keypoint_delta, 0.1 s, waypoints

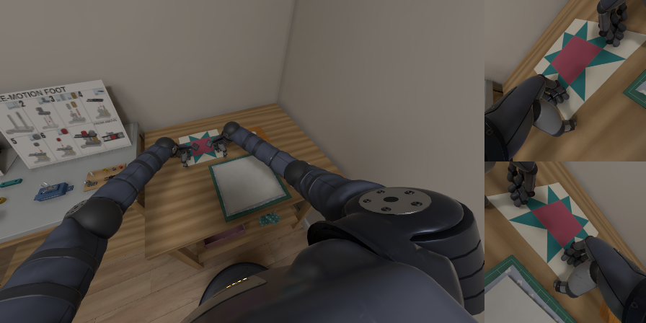R -107 628 569, 4 100 -6, -61 7 79, 40, tips 15 19 124, 21 74 125, 4 74 125, -13 75 121, -27 77 109. L -275 628 507, 1 100 -7, 10 -7 -99, 39, tips 15 -19 124, 21 -74 125, 4 -74 125, -13 -75 122, -28 -77 109. Base. Camera 1405, 0 78 63, 100 0 0

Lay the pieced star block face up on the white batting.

R501504499501500499495499506t500500500i500501500m500499500r500500500l500500500 L500503500501500494499501503t500499500i500500500m500500500r500500500l500500500 B500500500
